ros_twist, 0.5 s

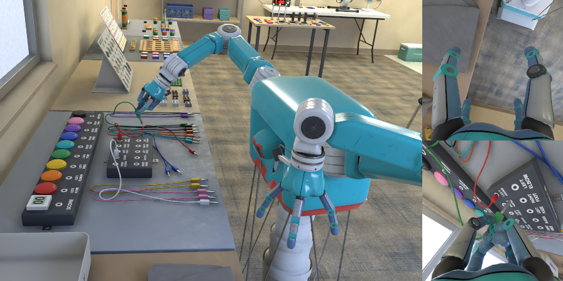R 490 -404 939, 62 2 -78, -3 100 0, 8, tips 0 -6 123, -12 0 96, 0 15 124, 17 0 76. L 234 458 1025, 0 0 -100, -50 -87 0, 126, tips 0 73 123, 73 0 123, 0 -73 123, -73 0 123. Base. Camera 577 1105 1506, -22 -89 -41, -98 21 6

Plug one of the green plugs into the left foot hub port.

right_twist: {linear: {x: 0.122, y: 0.150, z: 0.005}, angular: {x: 0.04, y: -0.62, z: 0.08}}
right_gripper: {position: 0.000}
right_thumb: {thumb_x: 0.000, thumb_y: 0.000, thumb_z: 0.000}
right_index: {index_x: 0.000, index_y: 0.000, index_z: 0.000}
right_middle: {middle_x: 0.000, middle_y: 0.000, middle_z: 0.000}
right_ring: {ring_x: 0.000, ring_y: 0.000, ring_z: 0.000}
left_twist: {linear: {x: 0.000, y: 0.000, z: 0.000}, angular: {x: 0.00, y: 0.00, z: 0.00}}
left_gripper: {position: 0.126}
left_thumb: {thumb_x: 0.000, thumb_y: 0.000, thumb_z: 0.000}
left_index: {index_x: 0.000, index_y: 0.000, index_z: 0.000}
left_middle: {middle_x: 0.000, middle_y: 0.000, middle_z: 0.000}
left_ring: {ring_x: 0.000, ring_y: 0.000, ring_z: 0.000}
cmd_vel: {linear: {x: 0.000, y: 0.000}, angular: {z: 0.000}}
